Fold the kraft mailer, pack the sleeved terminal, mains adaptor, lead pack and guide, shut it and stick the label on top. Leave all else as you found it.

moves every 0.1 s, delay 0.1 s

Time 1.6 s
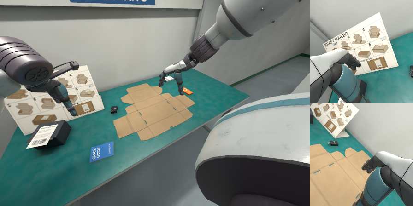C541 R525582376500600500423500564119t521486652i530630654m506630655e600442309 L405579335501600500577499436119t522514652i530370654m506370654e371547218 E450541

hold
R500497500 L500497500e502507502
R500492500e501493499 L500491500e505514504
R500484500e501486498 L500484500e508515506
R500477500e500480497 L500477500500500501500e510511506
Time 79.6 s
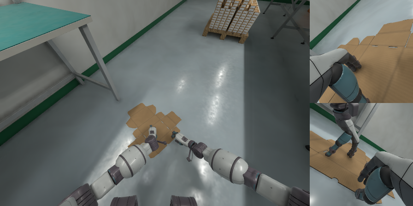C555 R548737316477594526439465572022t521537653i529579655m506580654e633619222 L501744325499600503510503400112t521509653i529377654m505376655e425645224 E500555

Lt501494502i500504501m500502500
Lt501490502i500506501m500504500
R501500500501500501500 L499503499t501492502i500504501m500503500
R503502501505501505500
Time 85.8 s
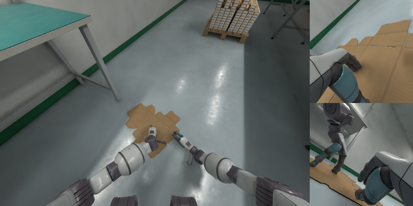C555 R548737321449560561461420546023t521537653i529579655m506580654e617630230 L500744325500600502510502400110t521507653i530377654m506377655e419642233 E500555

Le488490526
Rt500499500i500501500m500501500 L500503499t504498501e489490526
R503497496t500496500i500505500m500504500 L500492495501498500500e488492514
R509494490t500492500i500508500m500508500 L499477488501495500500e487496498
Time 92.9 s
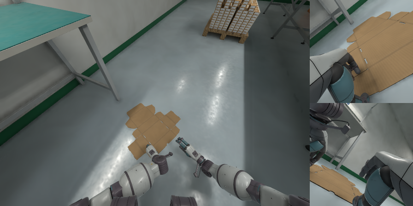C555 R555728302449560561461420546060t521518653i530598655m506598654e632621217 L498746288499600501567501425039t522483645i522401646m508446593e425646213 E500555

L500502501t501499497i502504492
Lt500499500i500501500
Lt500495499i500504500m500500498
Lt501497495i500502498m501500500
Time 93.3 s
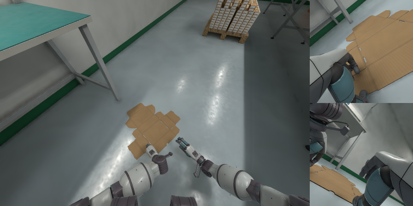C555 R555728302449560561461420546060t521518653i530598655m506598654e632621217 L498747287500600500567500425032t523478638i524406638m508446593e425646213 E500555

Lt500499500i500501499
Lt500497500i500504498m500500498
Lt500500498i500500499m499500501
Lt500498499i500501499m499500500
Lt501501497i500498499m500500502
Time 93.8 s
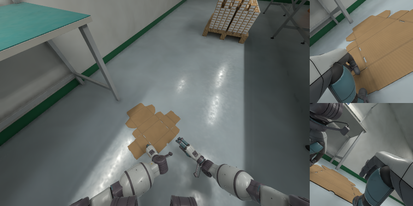C555 R555728302449560561461420546060t521518653i530598655m506598654e632621217 L498747287500600500567500425026t524474635i525410635m508446592e425646213 E500555

L500499500t500502500i499497501
L499495502t497506506i498494507
L499491503t497508511i497492511
L500493502t496506509
L501497501t499503504
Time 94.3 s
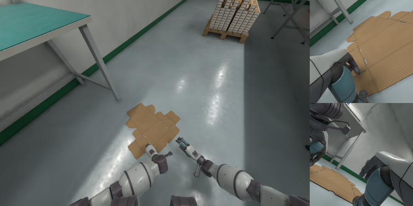C555 R555728302449560561461420546060t521518653i530598655m506598654e632621217 L498745288500600500567500425035t522480640i523403642m508446593e425646213 E500555

Li500500501
L500500500t501500500
Lt501501500
hold
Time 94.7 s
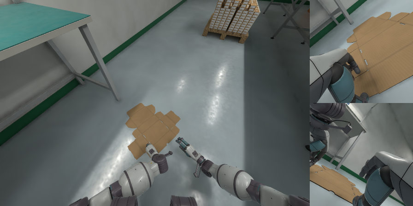C555 R555728302449560561461420546060t521518653i530598655m506598654e632621217 L498744288500600500567500425039t521483645i522401646m508446593e425646213 E500555

hold
L500503500
L500507500
L500507500
L500506500
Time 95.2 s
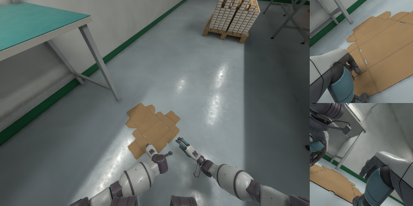C555 R555728302449560561461420546060t521518653i530598655m506598654e632621217 L498746288500600500567500425040t522483645i522401646m508446593e425646213 E500555

hold
Li500499501
hold
hold
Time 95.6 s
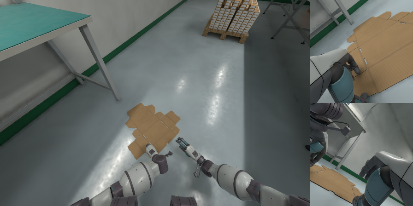C555 R555728302449560561461420546060t521518653i530598655m506598654e632621217 L498746289499600501567502426039t522483645i522402646m508446593e426646213 E500555

L500505500t500498500i500501500
L500506500t501494499i501505499m500500498
Lt501491499i501508499m500501496
Lt501490498i501509499
Lm500500496
Lt501495499i500503500m500500496
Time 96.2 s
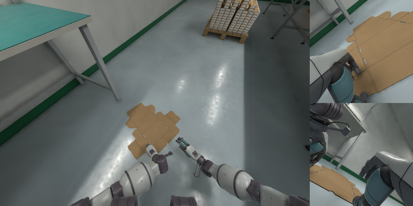C555 R555728302449560561461420546060t521518653i530598655m506598654e632621217 L498746289500600501567501426035t521481644i523405644m509446590e426646213 E500555

Lt501497500i500502500m500500496
Lm500500496
Lt501496500m500499497
Lm500499500
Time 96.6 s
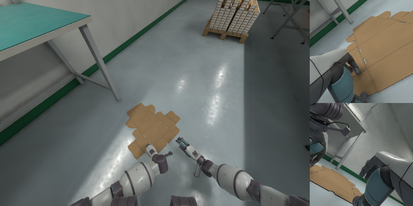C555 R555728302449560561461420546060t521518653i530598655m506598654e632621217 L498746289500600501567501425035t521481644i523405644m509446584e426646213 E500555

hold
Lm500500502
Lm500500502
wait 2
L499503499
L499502499
L499501499
L499500500
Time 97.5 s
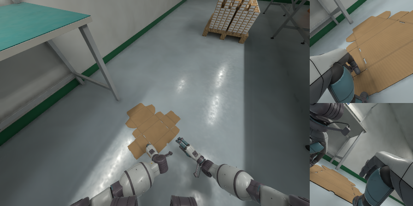C555 R555728302449560561461420546060t521518653i530598655m506598654e632621217 L498746288500600500567500425036t522481644i523404644m508445586e426646213 E500555

L499498500499500500500
L500496500498500500500t501496499
L500494500498500500500i500503499
L500493501498500500500i500502499e497499504
L500492501498500501500t500498499i500502499m500500499e497499505
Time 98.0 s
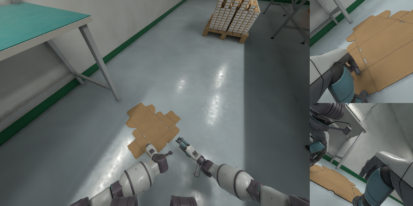C555 R555728302449560561461420546060t521518653i530598655m506598654e632621217 L498745288500600499566499425031t522478643i523407644m508445586e425646213 E500555

L501491501497500501500t501504498i500496498m500500507
L501490501496500501500t500503500i499497500m500500506
L501489501t500497499i500503499m500500503
L500493501498500500500t500500498i500499500m500500502
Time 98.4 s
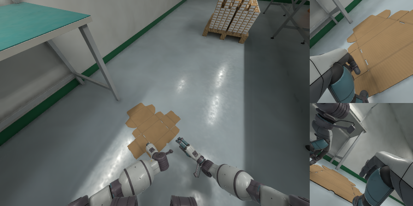C555 R555728302449560561461420546060t521518653i530598655m506598654e632621217 L498741289499600495566497425033t523479642i523405643m509446591e424646214 E500555

Lt500497499i500503499m500500499
Lt501494498i501506498m500500496
Lt500492498i501509497
L500501499501500500500i501506498
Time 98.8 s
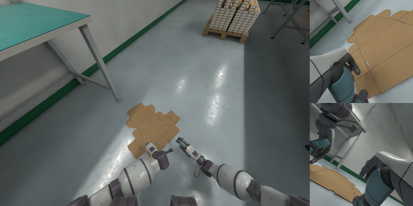C555 R555728302449560561461420546060t521518653i530598655m506598654e632621217 L498739289499600493566495425025t523474640i524411641m509445589e424646214 E500555

L496507496504500500500t500500501i499499501m500500501
L493513492507500499500t499507504i498491505m500500503
L494514494t499512506i498488506m500500505
L498512498502500499500t497510504i498489505
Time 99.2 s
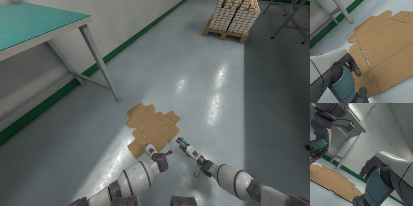C555 R555728302449560561461420546060t521518653i530598655m506598654e632621217 L497742287499600498567499425024t523472641i524411642m509446589e423646212 E500555

L500510500
L500508499t498502501e501500503
L500505499
Lt502502501
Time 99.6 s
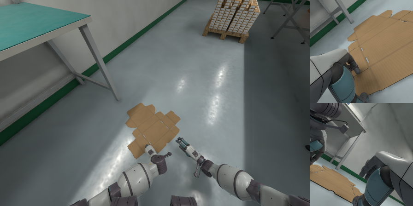C555 R555728303449560561461420546060t521518653i530598655m506598654e632621217 L496746287500600500567501425038t520482645i522401647m509446593e423646212 E500555

L500505500
hold
hold
L500506499t501498497i501501498
Lt500497500i500503500m500500499
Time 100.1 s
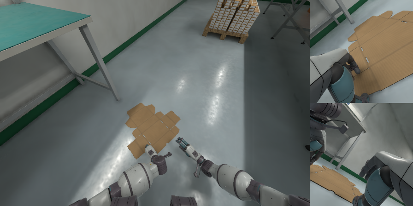C555 R555728302449560561461420546060t521518653i530598655m506598654e632621217 L496746287499600501567501426040t522484646i522401646m509446593e424646212 E500555

L500506500t501493499i501507499m500500497
Lt500499498i500501499m500500501
L500506499i500501499m500500501
hold
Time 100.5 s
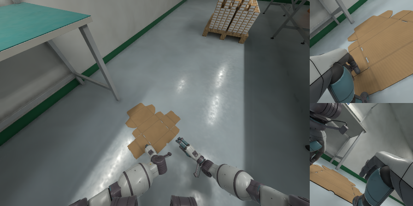C555 R555728303449560561461420546060t521518653i530598655m506598654e632621217 L496746288499600501567501426036t522481644i522402644m509446591e424646212 E500555

hold
L501504499i500501501
Lt501499497i501503498
Lt501497500i501504500
L501505499t501495500i501507499m500500497
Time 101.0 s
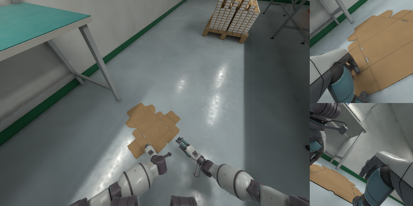C555 R555728302449560561461420546060t521518653i530598655m506598654e632621217 L496747287499600501567501426037t522481641i523402642m509446593e424646212 E500555

Lt500500499i500501499m500500501
Li500501499m500500501
Li500502499
hold
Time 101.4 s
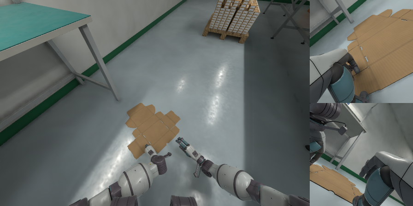C555 R555728302449560561461420546060t521518653i530598655m506598654e632621217 L496747287499600500567501426037t523481640i523402641m508446593e424646212 E500555

Lt501499499
Li500503500
hold
L500501500
L500500500i501504501
L500499500
L500498500i501505501
L501498500i500505500
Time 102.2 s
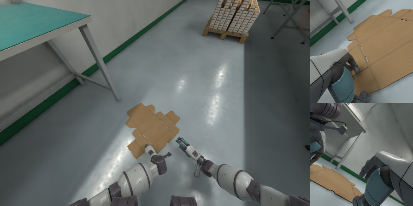C555 R555728302449560561461420546060t521518653i530598655m506598654e632621217 L496747287500600500566500425037t523481640i523403642m509446593e424646212 E500555

L501497500t500498500
L500496500
L499496500t499500500i500499499
Li500497499
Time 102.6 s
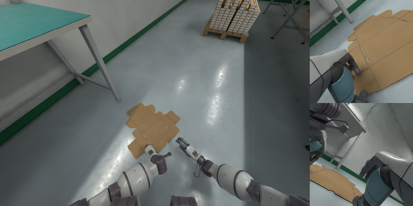C555 R555728302449560561461420546060t521518653i530598655m506598654e632621217 L496746287500600500567500425033t523479640i523407642m508446593e423646212 E500555

Li500497500
hold
hold
R495501504497500498500t500498500i500503500m500503500 L499487505500504500500t500503506i499497505
R491502508494500495500t500494500i500507500m500506500 L498475512500509500500t499506511i498493511e479494509
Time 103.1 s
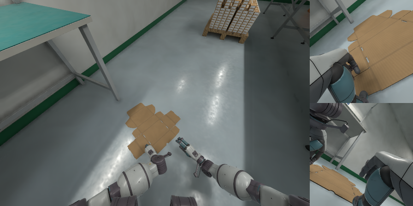C555 R555728302449560561461420546060t521518653i530598655m506598654e632621217 L496745287500600500567500425035t522480639i523404642m508446593e423646212 E500555

R489502510493500494500t500491500i500509500m500509500 L495476525500514500500t499507512i498492512e473492520
R490503508493500494500t500489500i500510500m500511500 L492485538500517500500t499508507i500495506e475491528
R489503508493499494500t501489500i500511500m500511500 L489490547500516500500t502510503i500491502e478490533
R489501509493499494500t501489500i500511500m500511500 L488492552500514500500e482489535
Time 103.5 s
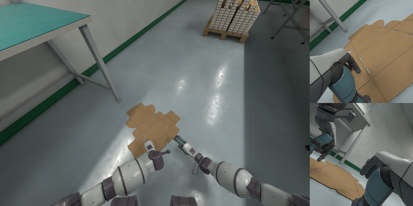C555 R551730306454569556456428553078t521509653i530607655m506607654e634619218 L494737297500600500552500415048t521489652i521395654m509446593e414643219 E500555

R489501510493500494500t500489500i500511500m500511500 L489494554500513499500t502506501e485489535
R489502510493500494500t500489500i500510500m500511500 L488496554500512499500t499503500e488488535
R489502510493500494500t500489499m500511500 L488496554500512499500t498501500e490488535
R489502509494499494500t500492498i500505499m500509500 L488497554500511500500e492487534
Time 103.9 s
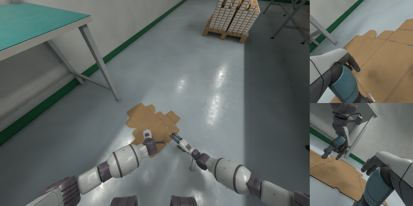C555 R547731309460578548449438560107t521494653i530622655m506622654e635618219 L490735318500600500534500406060t523497653i521387654m509446593e408638234 E500555

R489503509493499494500i500505499 L488498553500511500500t499500500e495487534
R489502510493500495500 L488499553500511499500e497486534
R489502509493500495500t500499500 L488501554501511499500e498486535
R489502508494499494500 L488502554501512499500e501485536
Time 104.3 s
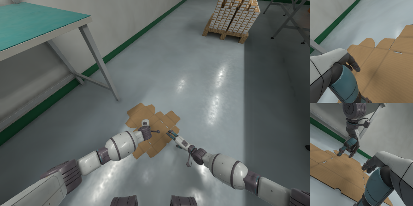C555 R542733313466585539444448565119t521487652i530629654m506630654e633619221 L485734341499600499519499402060t522497653i521387654m509446593e406633249 E500555

R489502510494499494500 L489503553500513499500e504485536
R488502510493500494500 L489504553500513499500e508483537
R487502510493500494500 L490509549500515500500e511483538
R488502510493500494500 L490512544500517500500e513482537
